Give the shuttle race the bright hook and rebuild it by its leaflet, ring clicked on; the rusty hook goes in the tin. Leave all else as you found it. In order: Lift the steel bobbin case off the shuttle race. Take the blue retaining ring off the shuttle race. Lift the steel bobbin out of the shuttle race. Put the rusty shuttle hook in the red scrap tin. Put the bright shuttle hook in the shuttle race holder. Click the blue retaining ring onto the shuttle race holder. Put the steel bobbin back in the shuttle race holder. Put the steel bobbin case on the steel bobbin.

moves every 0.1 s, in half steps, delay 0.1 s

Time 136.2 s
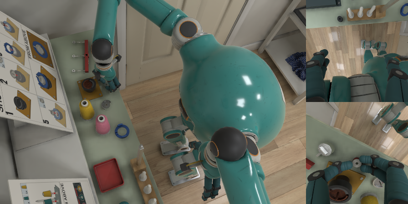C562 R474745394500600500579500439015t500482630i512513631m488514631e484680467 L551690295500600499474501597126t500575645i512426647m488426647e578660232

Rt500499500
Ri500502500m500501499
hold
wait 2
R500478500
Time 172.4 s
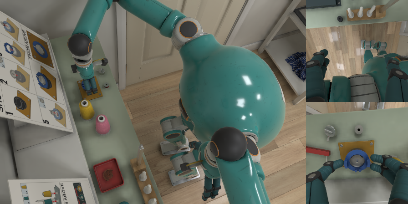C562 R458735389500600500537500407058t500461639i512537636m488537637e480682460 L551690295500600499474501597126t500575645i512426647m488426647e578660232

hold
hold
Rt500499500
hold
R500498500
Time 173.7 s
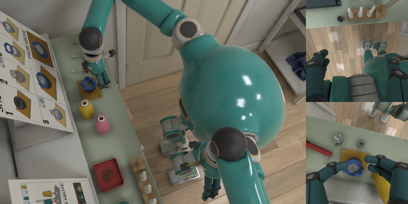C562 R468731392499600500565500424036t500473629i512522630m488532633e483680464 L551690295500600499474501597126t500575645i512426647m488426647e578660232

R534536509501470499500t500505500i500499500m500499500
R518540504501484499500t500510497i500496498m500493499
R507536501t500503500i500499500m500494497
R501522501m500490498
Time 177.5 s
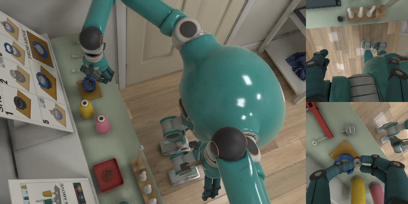C562 R466730392501600500598499482011t500485629i512514631m488513631e482680464 L551690295500600499474501597126t500575645i512426647m488426647e578660232

R468500490500440503500
R472500491501444501500
R480506494500460500500
R487512496500476500500
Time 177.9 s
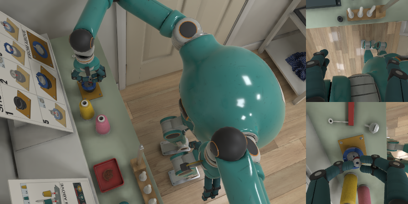C562 R459730390500600500596500527011t500485630i512514631m488513631e480683460 L551690295500600499474501597126t500575645i512426647m488426647e578660232

hold
R497504500
R499500501499500501500
hold
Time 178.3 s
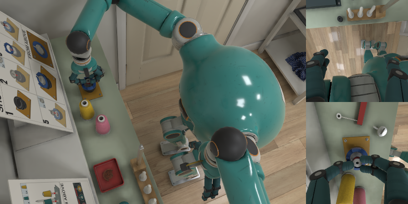C562 R457732389500600500593500538011t500485630i512514631m488513631e479684459 L551690295500600499474501597126t500575645i512426647m488426647e578660232

hold
hold
R500504500
R500508500
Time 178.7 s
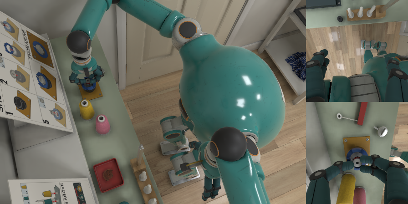C562 R457732389500600500593500538011t500485630i512514631m488513631e479684460 L551690295500600499474501597126t500575645i512426647m488426647e578660232

R500510497
R500510497
R500510500
R500510500
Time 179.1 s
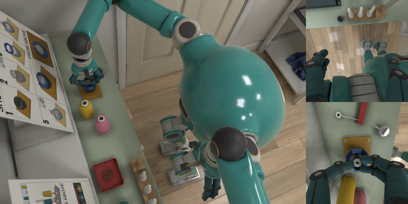C562 R457734389500600500593500538011t500485630i512514631m488513631e479685460 L551690295500600499474501597126t500575645i512426647m488426647e578660232

R500510500t500504498i500495497m500496498
R500508500
R500506500
hold
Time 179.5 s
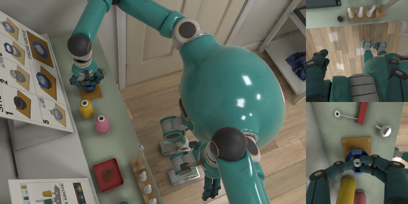C562 R457736389500600500593500538011t500485629i512514631m488513631e479685460 L552690295500600499474501597126t500575645i512426647m488426647e578660232

R500500500
hold
hold
hold
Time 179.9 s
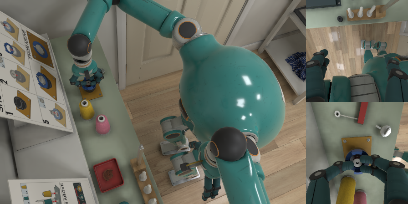C562 R457735389500600500593500538011t500485630i512513631m488513631e479685460 L552690295500600499474501597126t500575645i512426647m488426647e578660232

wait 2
Rt500503498i500496497m500497498
Rt500501499i500498499m500499499
R500500500t500499500i500501500m500501500
Rt500498500i500502500m500502500
Rt500496500i500504500m500504500
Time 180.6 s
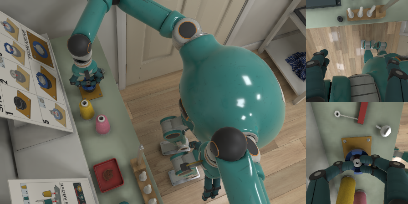C562 R457735389500600500593500538011t500485629i512513631m488513630e479685460 L552690295500600499474501597126t500575645i512426647m488426647e578660232

hold
hold
hold
Rt500498500
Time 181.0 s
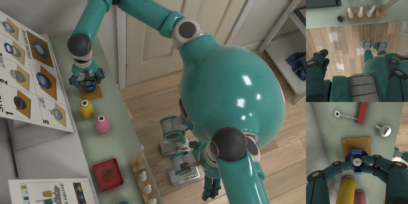C562 R457735389500600500593500538019t500481629i512517631m488517630e479685460 L551690295500600499474501597126t500575645i512426647m488426647e578660232

Rt500499501
R500498500
hold
R500496500t500504500i500497500m500497500
R501482504t500503499i500499499m500499500
R504468510501504499500t500503500i500498500m500498500
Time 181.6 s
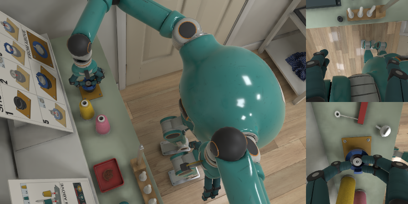C562 R457735389500600500593500538019t500481630i512517631m488517630e479685460 L551690295500600499474501597126t500575645i512426647m488426647e578660232

R514472528500522497500t500501500
R526484550501542496500t500502498i500498499m500498499
R535496567500554494500t500500499i500499500m500499500
R536500571501556493500t500502499i500498499m500498499
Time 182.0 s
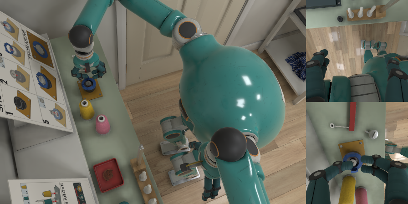C562 R460730395501600500598499522014t500484629i512515630m488515630e483682465 L551690295500600499474501597126t500575645i512426647m488426647e578660232

R530512563501550493500t500500501i500500501m500500501
R524524547500540494500t500502500i500498500m500499500
R515532527500522497500t500500501i500500501m500500501
R507532510
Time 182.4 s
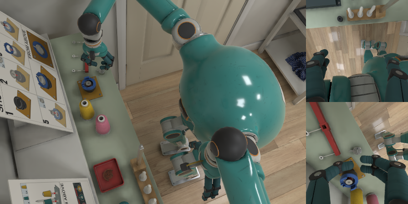C562 R467732408505600499599495485012t500485629i512514630m488514630e494680477 L552690295500600499474501597126t500575645i512426647m488426647e578660232

R501522501
hold
hold
R500500500
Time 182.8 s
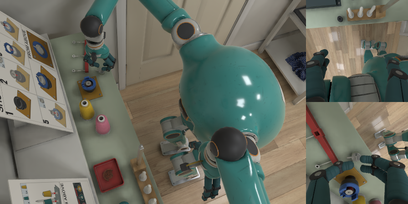C562 R468737410505600499598494482012t500485629i512514631m488514631e495680479 L551690295500600499474501597126t500575645i512426647m488426647e578660232

R500502500
R500510500500496500500
R500520500500492500500
R500522500500492500500
R500520500
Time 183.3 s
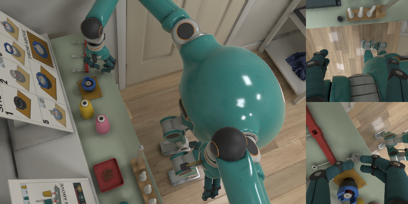C562 R468740410506600499599494486012t500485629i512514631m488514631e495681479 L551690295500600499474501597126t500575645i512426647m488426647e578660232

R500518500
R500516500
hold
R500502500
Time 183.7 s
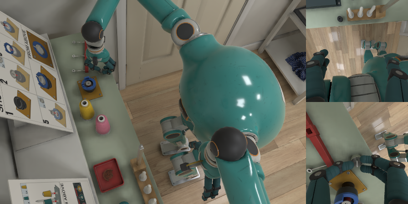C562 R468743410506600499599494487012t500485629i512514631m488514631e494683478 L551690295500600499474501597126t500575645i512426647m488426647e578660232

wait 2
Rt500505500i500495500m500495500
hold
Ri500495500m500495500
Rt500504500i500494500m500495500
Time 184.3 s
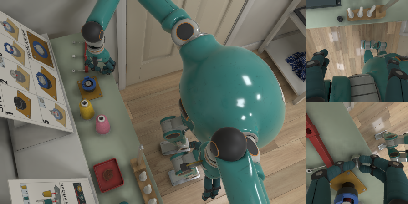C562 R468743410505600499599494487006t500488629i512511631m488511631e494683479 L551690295500600499474501597126t500575645i512426647m488426647e578660232

Rt500503500i500495500m500495500
Rt500504500
Rt500500499i500499499m500499499
Rt500503497i500497497m500497497
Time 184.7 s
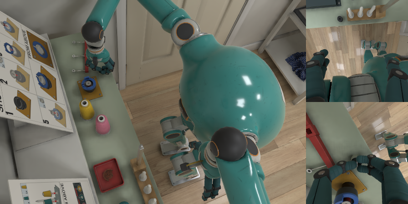C562 R468743410505600499599495487000t500491630i512507632m488507632e494683479 L552690295500600499474501597126t500575645i512426647m488426647e578660232

Rt500505495i500495496m500495496
Rt500505496m500496497
Rt500505497m500495498
hold
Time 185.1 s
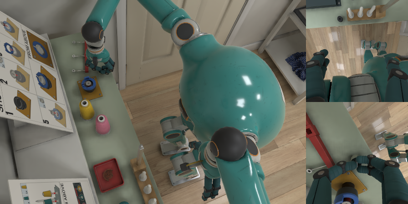C562 R468743410505600499599494487000t500491628i512506630m488506630e494683479 L551690295500600499474501597126t500575645i512426647m488426647e578660232

hold
R500482500e501488499
R499460499e503482500
R496436493501496501500e496482493
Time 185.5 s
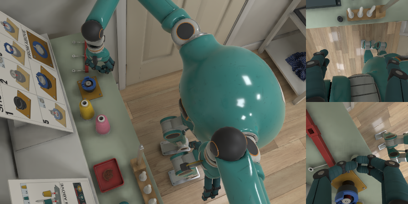C562 R468741410505600499599495487000t500491629i512506630m488506630e495682478 L551690295500600499474501597126t500575645i512426647m488426647e578660232

R490428482500490503500e486484483
R482446459498470513500
R475476440497450523500
R472494432495444527500
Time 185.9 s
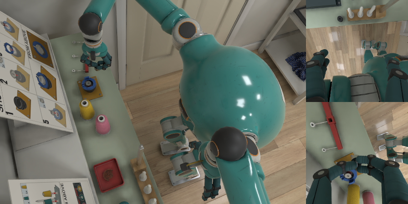C562 R465728403499600499600501503000t500491629i512506630m488506630e492679475 L552690295500600499474501597126t500575645i512426647m488426647e578660232

R474500433495448524500
R481506452497464517500
R489512472497480511500
R497510489499490507500
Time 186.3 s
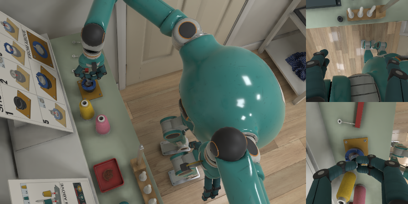C562 R460729391485599494592516535000t500491629i512506630m488506630e484681467 L551690295500600499474501597126t500575645i512426647m488426647e578660232

R499504499
R499502501500500500500
hold
hold
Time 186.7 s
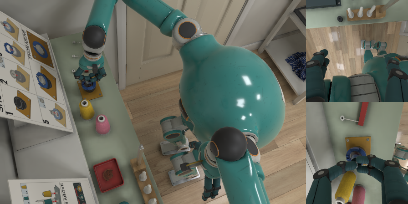C562 R459730390483598493591518537000t500491629i512506630m488506630e484682467 L551690295500600499474501597126t500575645i512426647m488426647e578660232

hold
R500502500
R501506499
R501508499
R500510500
R499508499
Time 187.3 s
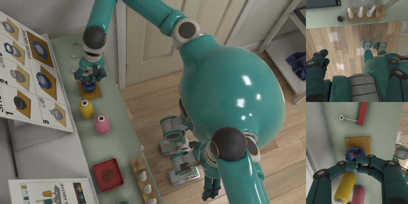C562 R459731390483598493591518537000t500491629i512506630m488506630e484683467 L551690295500600499474501597126t500575645i512426647m488426647e578660232

R494504497
R493502496
R494502497
R493502499503500494500
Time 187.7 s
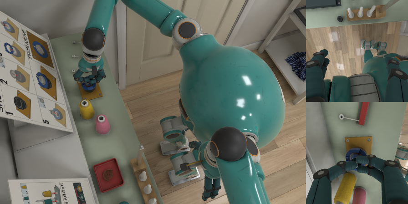C562 R458732390483598493591518537000t500491629i512506630m488506630e483683466 L551690295500600499474501597126t500575645i512426647m488426647e578660232

R493502499507500482500
R494502497510500473500
R493502496513500470500
R496504499510500476500
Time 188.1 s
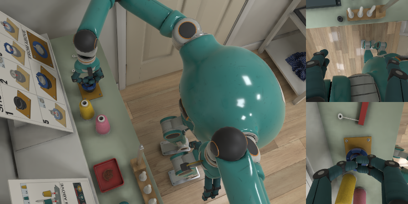C562 R458733389495600498592506538000t500491629i512506630m488506630e481685462 L552690295500600499474501597126t500575645i512426647m488426647e578660232

R500506500
R501508501
R503510500
R503508500
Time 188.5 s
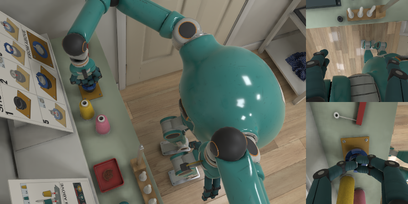C562 R457734389506600502592494538000t500491629i512506630m488506631e478686458 L551690295500600499474501597126t500575645i512426647m488426647e578660232

hold
hold
hold
Rt500503499i500498499m500497498
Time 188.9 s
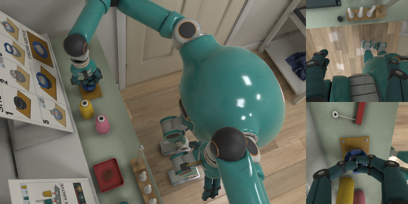C562 R458735389505600502592494538000t500491629i512506630m488506631e478686458 L551690295500600499474501597126t500575645i512426647m488426647e578660232

Rt500500499i500499500m500499500
Rt500498500i500502500m500502500
Rt500497500i500503500m500503500
Rt500496500i500504500m500505500
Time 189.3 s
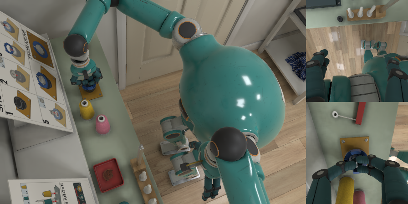C562 R458735389505600502592494538000t500490629i512507631m488507631e478686458 L551690295500600499474501597126t500575645i512426647m488426647e578660232

Rt500495500i500506500m500507500
Rm500505500
Rt500496501
Rt500498501i500502500
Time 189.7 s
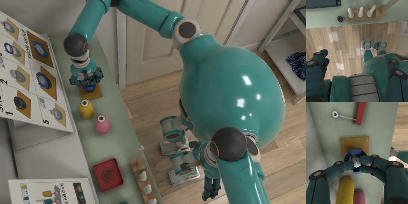C562 R458735389505600502592494538011t500485629i512513630m488513631e478686458 L551690295500600499474501597126t500575645i512426647m488426647e578660232

Rt500500501
hold
R499498501
hold
R500498500
R500492500t500492500i500508500m500509500
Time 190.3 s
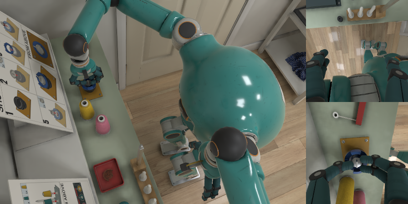C562 R458734389505600502592494538012t500484630i512514631m488514631e478686458 L551690295500600499474501597126t500575645i512426647m488426647e578660232

R500478500t500484500i500517500m500517500e500484497
R500462500t500482502i500518501m500518501
R500446500
R507434501t500494501
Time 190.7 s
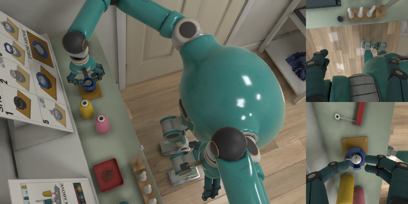C562 R458730389505600502592494538038t500472630i512527631m488527631e478684458 L551690295500600499474501597126t500575645i512426647m488426647e578660232

R518420507501500501500
R539424517500500503500
R561440525497500506500
R565458526497500506500e532468539
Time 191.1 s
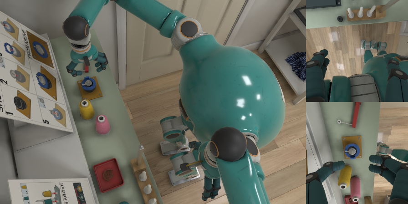C562 R462714391504600502593496538050t500466631i512533631m488532632e480677459 L551690295500600499474501597126t500575645i512426647m488426647e578660232

R553470523499500504500e528474531
R535482516
R515494507500500500500
hold
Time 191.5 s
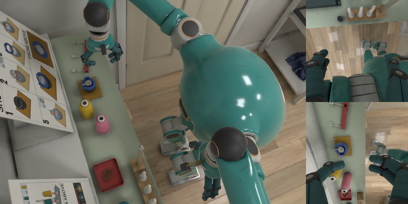C562 R474707396500600500593500538050t500466631i512533631m488533632e486672466 L552690295500600499474501597126t500575645i512426647m488426647e578660232

hold
hold
hold
hold
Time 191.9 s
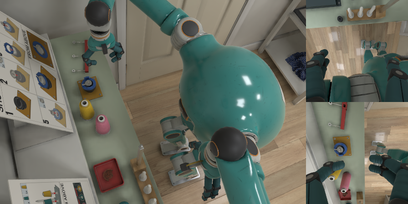C562 R474707396500600500593500538050t500466631i512533631m488533632e486672466 L551690295500600499474501597126t500575645i512426647m488426647e578660232

hold
hold
hold
hold
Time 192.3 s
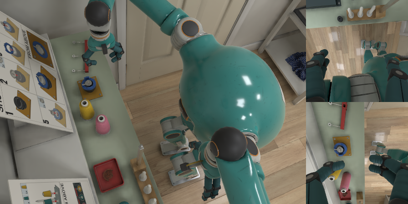C562 R474707396500600500593500538050t500466631i512533631m488533632e486672466 L551690295500600499474501597126t500575645i512426647m488426647e578660232

done
